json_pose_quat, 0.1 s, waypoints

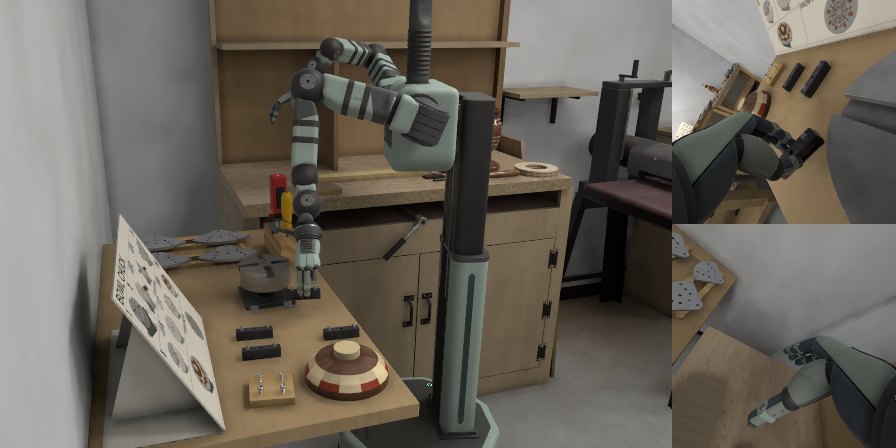R 416 -344 326, 0 -2 -100, 99 -17 1, 81, tips 13 -10 103, 18 89 104, 3 90 105, -11 90 102. L 372 407 58, -2 1 -100, -1 -100 -1, 11, tips 13 -26 105, 20 -49 106, 5 -50 105, -8 -35 48. Base. Camera 382 1716 654, -6 -95 -32, -100 6 1
{"right": {"position": [0.416, -0.344, 0.326], "rotation": [0.008, 0.764, 0.645, -0.004], "gripper": 0.081, "thumb": [0.013, -0.010, 0.103], "index": [0.018, 0.089, 0.104], "middle": [0.003, 0.090, 0.105], "ring": [-0.011, 0.090, 0.102]}, "left": {"position": [0.372, 0.407, 0.058], "rotation": [0.007, -1.000, 0.004, 0.011], "gripper": 0.011, "thumb": [0.013, -0.026, 0.105], "index": [0.020, -0.049, 0.106], "middle": [0.005, -0.050, 0.105], "ring": [-0.008, -0.035, 0.048]}, "base": [0.000, 0.000, 0.000]}

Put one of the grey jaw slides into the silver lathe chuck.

{"right": {"rotation": [0.007, 0.763, 0.646, -0.002]}, "left": {"position": [0.346, 0.371, 0.076], "rotation": [0.005, -0.995, -0.098, 0.018], "gripper": 0.000, "thumb": [0.015, -0.043, 0.099], "index": [0.018, -0.039, 0.102], "middle": [0.005, -0.042, 0.101], "ring": [-0.008, -0.035, 0.047]}}
